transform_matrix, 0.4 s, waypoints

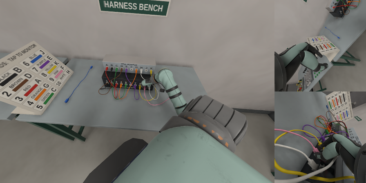R 376 -411 58, 23 -23 -95, 71 70 0, 2, tips 13 29 104, 13 48 106, 6 38 53. L 496 333 351, 18 17 -97, -72 70 -1, 15, tips 13 -20 104, 13 -59 105, 5 -36 62. Base. Head -41 48. Camera 87 -50 569, 45 -44 -78, -66 -75 5
right matrix: -0.667 0.710 0.225 0.376 0.674 0.704 -0.226 -0.411 -0.319 0.001 -0.948 0.058; gripper: 0.002; thumb: 0.013 0.029 0.104; index: 0.013 0.048 0.106; middle: 0.006 0.038 0.053
left matrix: -0.673 -0.718 0.181 0.496 -0.696 0.696 0.175 0.333 -0.251 -0.008 -0.968 0.351; gripper: 0.015; thumb: 0.013 -0.020 0.104; index: 0.013 -0.059 0.105; middle: 0.005 -0.036 0.062
base: 0.000 0.000 0.000
head: -0.722 0.836

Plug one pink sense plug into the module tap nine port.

right matrix: -0.666 0.712 0.225 0.380 0.674 0.703 -0.227 -0.419 -0.320 0.000 -0.948 0.056; gripper: 0.000; thumb: 0.017 0.060 0.088; index: 0.020 0.017 0.087; middle: 0.006 0.038 0.054
left matrix: -0.673 -0.718 0.181 0.496 -0.696 0.697 0.176 0.333 -0.253 -0.007 -0.968 0.351; thumb: 0.013 -0.019 0.105; index: 0.013 -0.058 0.105; middle: 0.005 -0.037 0.062
